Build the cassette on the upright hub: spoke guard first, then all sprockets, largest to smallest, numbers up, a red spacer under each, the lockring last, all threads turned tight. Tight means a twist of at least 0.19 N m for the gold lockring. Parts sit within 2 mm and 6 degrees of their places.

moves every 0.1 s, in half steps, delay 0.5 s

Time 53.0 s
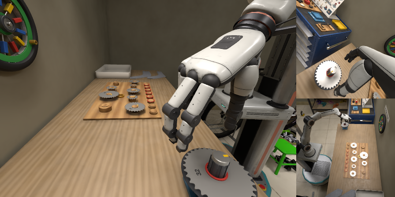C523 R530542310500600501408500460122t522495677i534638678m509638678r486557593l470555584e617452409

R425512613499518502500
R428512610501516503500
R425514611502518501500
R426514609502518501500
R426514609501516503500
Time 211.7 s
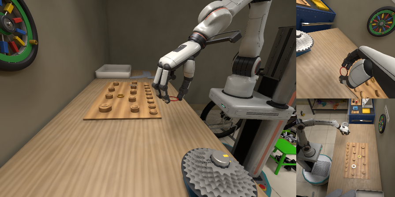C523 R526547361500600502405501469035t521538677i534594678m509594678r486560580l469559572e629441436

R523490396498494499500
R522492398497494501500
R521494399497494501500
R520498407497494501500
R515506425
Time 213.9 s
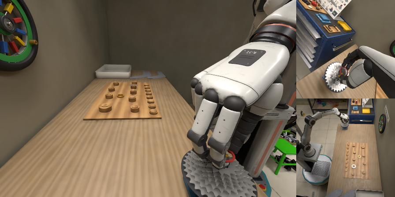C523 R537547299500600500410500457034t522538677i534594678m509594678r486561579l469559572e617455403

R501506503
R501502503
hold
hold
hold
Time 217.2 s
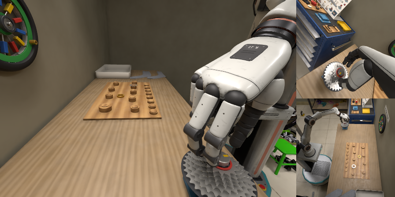C523 R537545301499600502410500457060t521526676i534608678m509607678r486557594l469556585e617455403

R456510630500504500500
R456512630500504500500
R456512630502506501500
R458512631502506501500
R457512632502506501500
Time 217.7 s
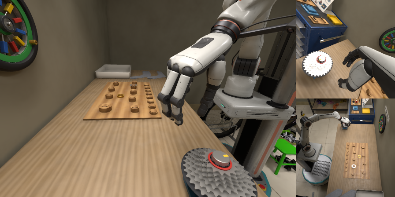C523 R527543329499600501408500460062t521525676i534608678m509608678r486557594l469556585e620447419

R455512632502506501500
R456510630502506501500
R456512630500506500500
R457512632500506500500
R457512632502506501500
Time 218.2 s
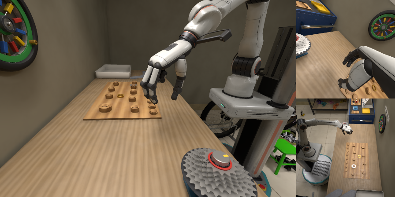C523 R515547364499600500407499464062t521525676i534608678m509608678r486557594l469556585e624442433

R457512632
R455512632502504501500
R454512633502506501500
R458512631502506501500
R460514631502506501500
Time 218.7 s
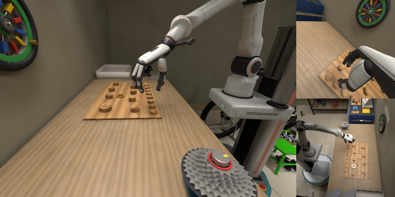C523 R504550399499600499405499469062t521525676i534608678m509608678r486557594l469556585e624441441

R459512629502506501500
R457512628
R458514626504504502500
R463516615501506503500
R468522600
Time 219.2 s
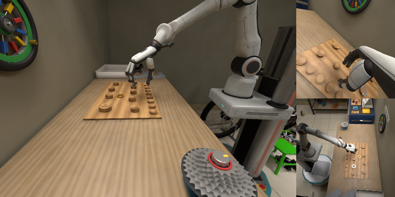C523 R492554435499600499404499473062t521525676i534608678m509608678r486557594l469556585e616443447

R477530577502504501500
R488534545
R495530520
R500520504
R501506498
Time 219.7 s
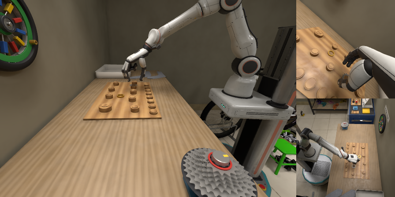C523 R481558468499600498403498477062t521525676i534608678m509608678r486557594l469556585e604449457

hold
hold
hold
hold
R501498498
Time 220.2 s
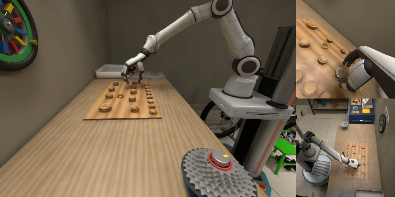C523 R478566478499600499402499478062t521525676i534608678m509608678r486557594l469556585e597454463

R502498496
hold
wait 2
R502510501
R502522501
R503524499
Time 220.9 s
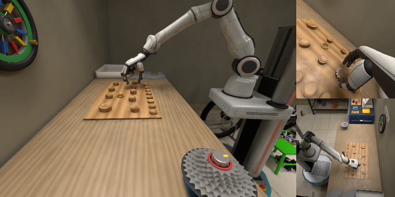C523 R478566477499600499402499478062t521525676i534608678m509608678r486557594l469556585e597454462

R503516499
R502508501
R502504501
R502502501
hold
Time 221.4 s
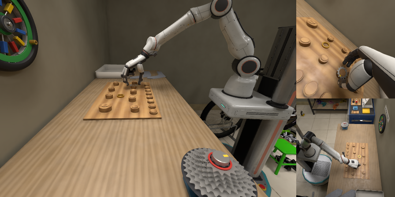C523 R478569477499600499402499478062t521525676i534608678m509608678r486557594l469556585e596454463

hold
Rt500504500i500497500m500497500
Rt500506500i500494500m500494500
hold
Rt500504500i500494500m500494500
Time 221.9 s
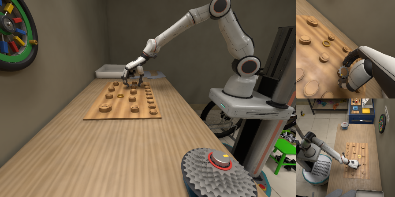C523 R478572477499600499402499478062t521525676i534608678m509608678r486557594l469556585e595455463

Rt500499500i500494500m500494500
Rt500499500i499499500m500499500
Rt500505499i499499499m500499499r500500499l501500499
Rt501509499i499499499m500499499r500500496l501500496
hold
Ri500497500m500497499r500500496l501501496
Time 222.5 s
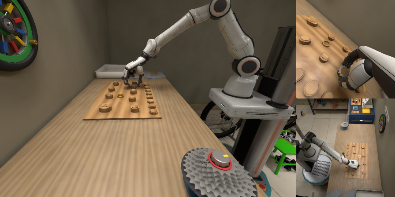C523 R478572477499600499402499478051t521530677i534602678m509602678r486557594l469556585e595455463

Rt500506499r500500496l501501496
Rr500500496
Rr500501496l500501497
R503496499r500501496l500501497
R503484499
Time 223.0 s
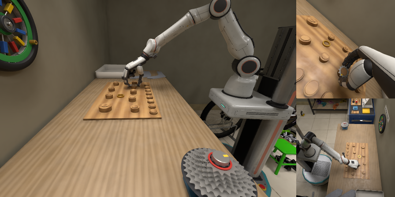C523 R478572477499600499402499478049t522530676i534601678m509600678r486557591l470556582e595455463

R504468497r499502498l500501498
R505448489
R511438472500498500500
R524442436r500502499l500500499
R535458404500498500500
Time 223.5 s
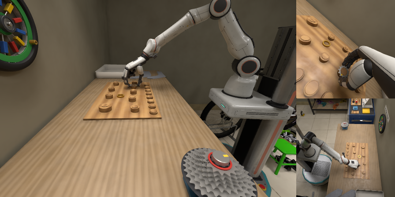C523 R478572477499600499402499479049t521530676i534601678m509600678r487557585l470558576e595455463

R544472379500496500500
R546482371
R546486369500496500500
R546488371498496499500
R547488372498496499500
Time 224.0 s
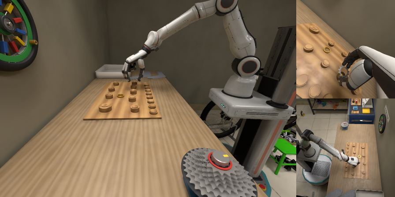C523 R480559470498600499402498478049t521530676i534601678m509600678r486559582l469559575e602450459

R547486372498496499500
R546484371498496499500
R546486369498496499500
R548488370496496498500
R547486372496496498500
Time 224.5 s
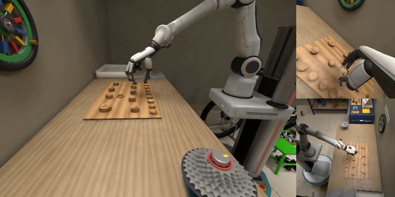C523 R492554436497600500403498475049t521530676i534601678m509600678r486560582l469559574e616443448

R546484371498496499500
R546486369498496499500
R548488370498496499500
R547488372496496498500
R547488374496496498500
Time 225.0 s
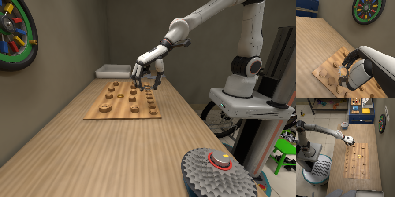C523 R504551400497600500404498472049t521530676i534601678m509600678r486560582l469559574e624441441

R547486372498496499500
R547486372498496499500
R547486372498496499500
R547488372498496499500
R546488376498496499500
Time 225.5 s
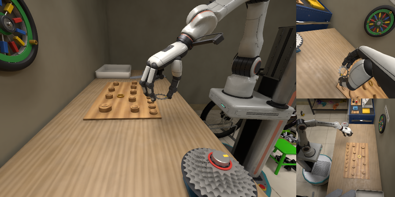C523 R516548365497600500405498469049t521530676i534601678m509600678r486560582l469559574e625442434

R542492383498496499500
R542494389497496501500
R535502408496496500500
R527508429
R515516459
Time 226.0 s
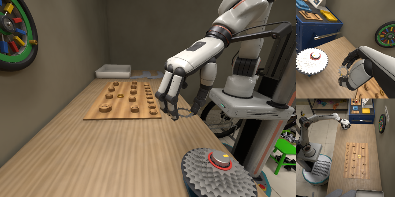C523 R528544329498600501406498466049t521530676i534601678m509600678r486560582l469559574e621446420

R509518482
R501510498
hold
R500498504
hold
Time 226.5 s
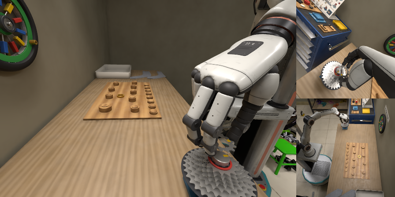C523 R537545301498600500407498463049t521530676i534601678m509600678r486560582l469559574e618454404

hold
hold
hold
R500498504
hold
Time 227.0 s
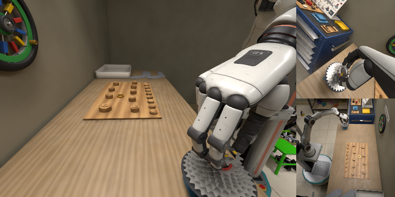C523 R538547299498600499407498463049t521530676i534601678m509600678r486560582l469559574e618455403

hold
R501496503
hold
R499500502
R497506501500504500500
R496508503500506500500
R498508504
R498506504
R499506502
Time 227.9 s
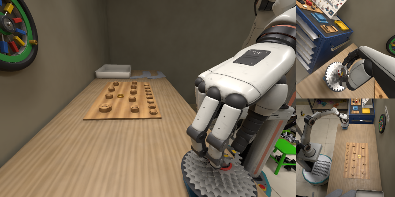C523 R538547299498600499407498463049t521530676i534601678m509600678r486560582l469559574e618455403

hold
hold
hold
R501498503t500503500i500498500m500499500
Rt501500500i500499500m500499500
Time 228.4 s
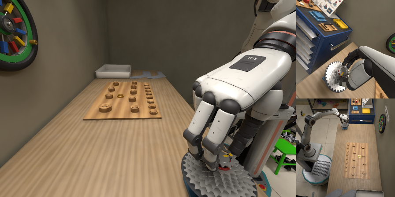C523 R537550299498600499406498465049t521530676i534601678m509600678r486560582l469559574e617456402

Rt500499500i500501500m500501500
Rt500499500i500502500m500502500
Rt500498500i500503500m500503500
Rt500497500i500503500m500503500
Rt500497500i500505500m500505500r500499502l500499502
Rr500500504l501498505
Rr499501505l500499505
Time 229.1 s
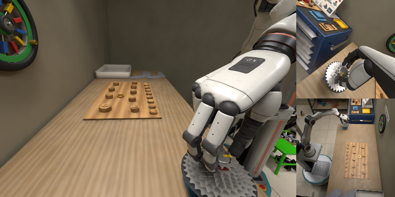C523 R537550299498600499406498465051t522529677i534601678m509601678r486560582l469559574e617456402

Ri499500500r499501505l500500505
Rr500500503l500500504
Rr500497506
Rl501500502
Rr500498504l501499502
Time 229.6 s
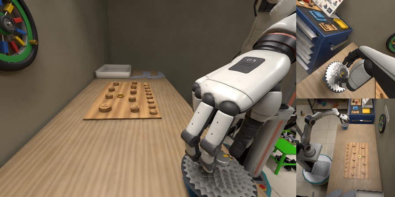C523 R537550299498600499406498465060t521526677i534607679m509607678r486560584l469557576e617456402

hold
R501492503
R501484503l501499501
R501474503
R502466501
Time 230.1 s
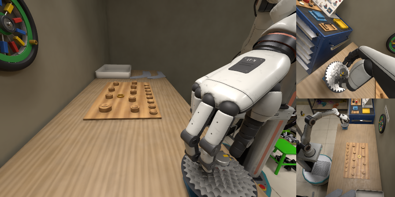C523 R537550299498600499406498465060t521526677i533607678m509607678r486558592l469557582e617456402

R502464501
R503472504
R501482503
R501492503
hold
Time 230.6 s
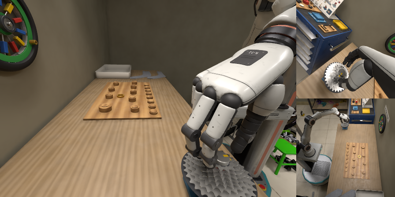C523 R537546299498600499406498465060t521526677i533607678m509607678r486557594l470555584e618455402

hold
hold
Rt500499500i500502500m500499499
Rt500490502i498512502m499485493
Rt500476502i494523502m498468472
Rt500466499i493532499m499459445
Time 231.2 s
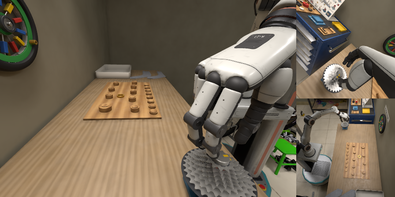C523 R537542299498600499406498465060t521526677i533607678m509607678r486557594l470555585e618455403

Rt500471497i492527496m501472439
Rt500482497i494517496m502488465
Rm501499485
Rm500500495
hold
R499498506t500506501i499495501m500500498
R494498513500498500500t500512501i499489501
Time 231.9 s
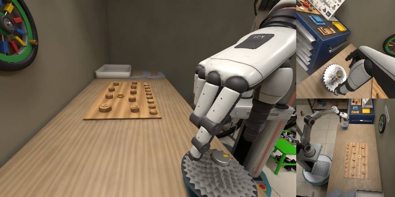C523 R537542299498600499406498465089t521492677i526642679m508563622r486557594l470555585e618455403

R489498523500496500500t500515501i500488501
R484498534500492500500t500513500i500491499
R477498544500490500500t500512500i500491499
R469498556500490500500t500513500i500489500
R464502567500490500500t500513500i500488500
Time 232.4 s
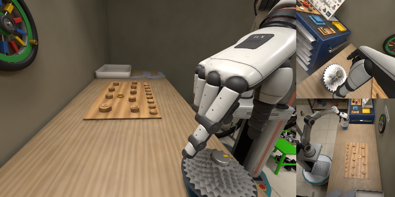C523 R537542299498600499406498465096t522486676i522645677m509562606r486557594l470555585e618454404

R459504578500490500500t500511500i500488500
R454506587500488500500t500509497i500488495
R454508589500488500500t500509492i500488487
R450512591500488500500t500510484i502488479
R449514593501488498500t500507486i500497491
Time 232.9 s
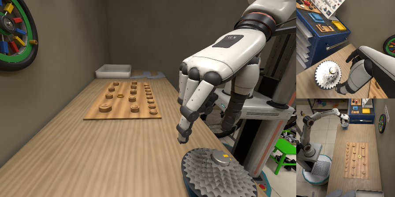C523 R531542309498600500409498458064t522508677i521626678m509562606r486557594l470555585e618451410

R450512591501488498500i501497492
R451512590500488500500t502507493i501495497
R450512591500488500500t501502495i501498496
R452514592500488500500t503501496
R453512590502486501500
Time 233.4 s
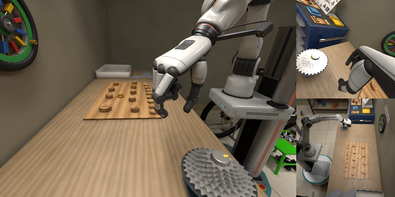C523 R519544332498600499415498448035t522526668i522604664m509562606r486557594l470555585e617447422

R453512590502486501500t501499500
R451512590500486500500t498500500
R450514591500488500500
R452514592502488501500
R453514590502486501500
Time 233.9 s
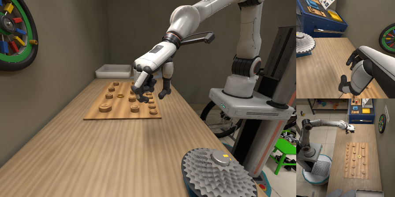C523 R505549356499600499421499438027t524532655i523601657m509562606r486557594l470555585e612446429

R452514592503486499500
R453514590501488498500
R452512592500488500500
R453512590500488500500
R453512590502488501500
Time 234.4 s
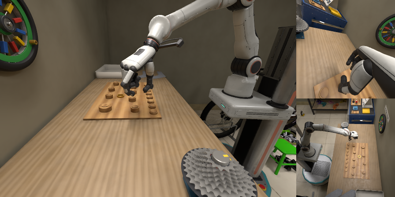C523 R492553381500600499430499429028t523532655i523601657m509562606r486557594l470555585e603449436

R454514589502490501500
R454514589500490500500
R455516585500490500500
R460520576502490501500
R467522564502490501500
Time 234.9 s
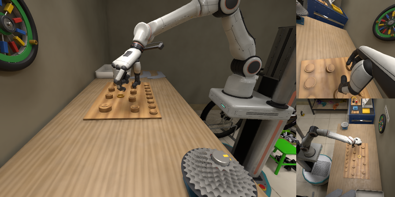C523 R478556405500600499439499420028t523532655i523601657m509562606r486557594l470555585e591457443

R476526546500492500500
R484530534
R491528518
R498520508502500501500
R501510503
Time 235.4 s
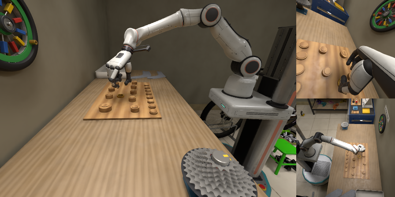C523 R466561429500600500448500414028t523532655i523601657m509562606r486557594l470555585e577469453

hold
hold
hold
hold
R503500499
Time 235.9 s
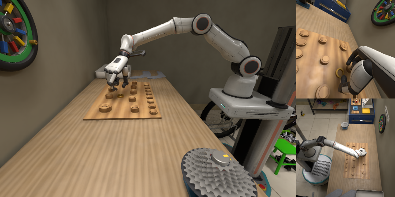C523 R461569436501600500452500413028t523532655i523601657m509562606r486557594l470555585e571477456

R504500497
hold
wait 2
R502514501
R502532501
R502536501
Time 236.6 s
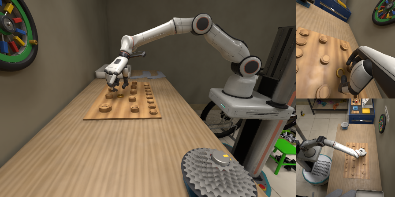C523 R461569436501600500452500413028t523532655i523601657m509562606r486557594l470555585e571477456

R502524501
R502520501
R502522501
R502516501
R502506501
hold
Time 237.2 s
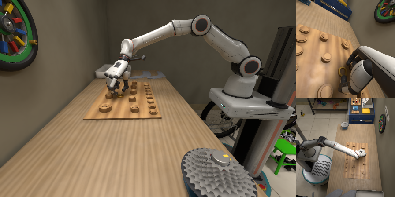C523 R461575436501600500452501412028t523532655i523601657m509562606r486557594l470555585e570479456

Rt501505500i500497500
R502500501t501508500i500495500
hold
Rt500499500i500499500
Rt500500499i500498499m500500499r500500499l500500499
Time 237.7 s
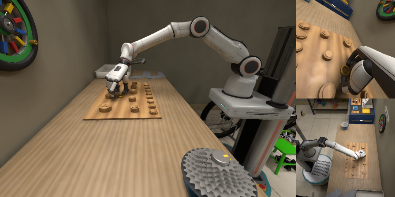C523 R461580436501600500452500412028t523532655i523601656m509562606r486557594l470555585e569480456

Rt500503498i501496498m500499495r500500496l501501497
R504498502l501501496
R502484501t500504499m500500495r500500496l501501496
R503468499i500496500m500500495r500500496l501501496
R505446494r500500496
R513432482500498500500m500500496r500501496l500501497
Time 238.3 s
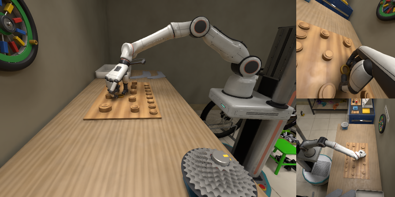C523 R461580436501600500452500413022t524536655i524598656m509562605r486557593l470555584e569480456

R529432454500496500500t501505499m500500496r500501496l500501497
R544446426500496500500
R552464409500496500500i501496499m500500496r500501496l500501497
R554476404501494498500
R557482403501494498500m500501497r499501497l500501498
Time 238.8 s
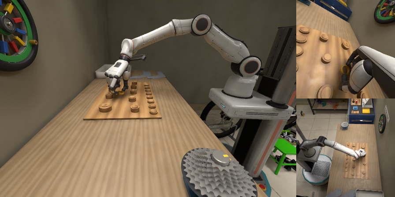C523 R462572435500600500452500412021t524537654i524597656m509561597r486557587l470557578e571478456

R557482403498496499500
R556482405498496499500m500502498r499502498l500501499
R554484404498494499500
R555484402498494499500
R557482403498494499500
